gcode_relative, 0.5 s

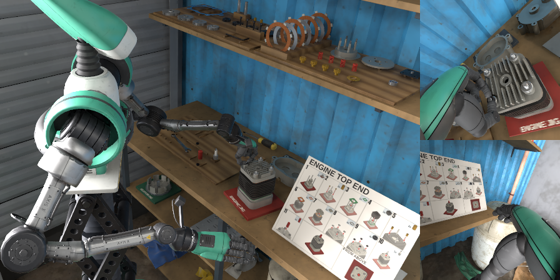R 383 -293 166, 51 29 -81, 84 -38 39, 96, tips 15 -21 118, 21 115 119, 4 116 120, -12 116 116, -28 111 97. L 515 132 168, 0 1 -100, -86 -51 -1, 2, tips 19 -34 107, 18 -58 109, 7 -44 63, -10 -42 57, -22 -42 51. Base. Camera 184 -1098 1038, 13 84 -52, 99 -12 5

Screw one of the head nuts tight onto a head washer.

T1 G91 G1 X0.0 Y0.0 Z0.0 A0.0 B0.0 C0.0 S95.6
T2 G91 G1 X-0.4 Y0.2 Z-0.8 A-0.1 B0.1 C-7.4 S0.0
T2 M100 (ring) 0.4 -1.7 -0.9
